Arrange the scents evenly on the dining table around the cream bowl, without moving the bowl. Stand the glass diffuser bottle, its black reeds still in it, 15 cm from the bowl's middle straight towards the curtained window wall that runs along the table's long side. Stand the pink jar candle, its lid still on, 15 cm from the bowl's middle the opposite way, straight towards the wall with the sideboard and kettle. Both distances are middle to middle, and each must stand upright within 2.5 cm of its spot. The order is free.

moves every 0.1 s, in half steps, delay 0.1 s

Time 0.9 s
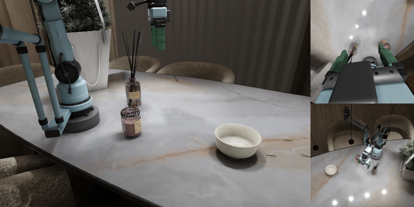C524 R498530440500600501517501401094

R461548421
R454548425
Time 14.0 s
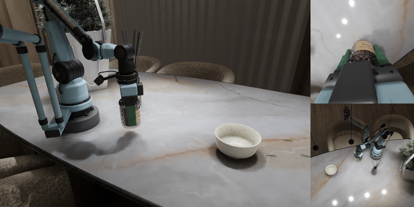C524 R475581398500600500519500402067

R564492437500484500500
R574492427500480500500
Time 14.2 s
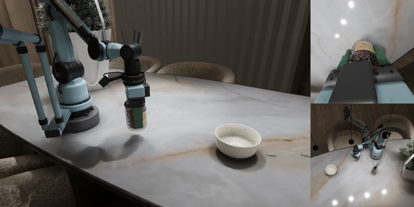C524 R481580392500600500524500403067

R576494426500480500500
R577494426499480498500
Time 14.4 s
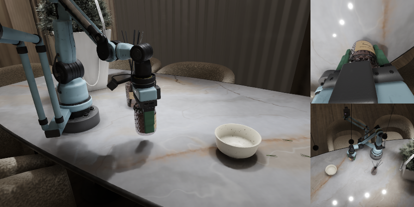C524 R489580384500600500531501405067

R577496424499478498500
R577496424498478501500
